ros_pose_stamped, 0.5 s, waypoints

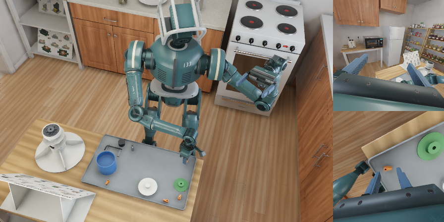R 417 114 55, 0 0 -100, 93 -37 0, 44. L 376 328 578, 78 -62 -7, -62 -76 -17, 110. Base. Camera 1250 37 1394, -65 -4 -76, -11 99 4
right_pose: {position: {x: 0.4169, y: 0.1142, z: 0.0553}, orientation: {x: 0.826, y: 0.563, z: 0.000, w: 0.000}}
right_gripper: {position: 0.0439}
left_pose: {position: {x: 0.3756, y: 0.3285, z: 0.5779}, orientation: {x: 0.668, y: -0.299, z: 0.660, w: 0.169}}
left_gripper: {position: 0.1100}
base: {forward: 0.0000, left: 0.0000, turn_left: 0.000}

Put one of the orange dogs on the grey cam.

right_pose: {position: {x: 0.4118, y: 0.1086, z: 0.0218}, orientation: {x: 0.829, y: 0.559, z: -0.004, w: -0.001}}
right_gripper: {position: 0.0360}
left_pose: {position: {x: 0.3759, y: 0.3285, z: 0.5782}, orientation: {x: 0.667, y: -0.299, z: 0.661, w: 0.169}}
base: {forward: 0.0000, left: 0.0002, turn_left: 0.000}
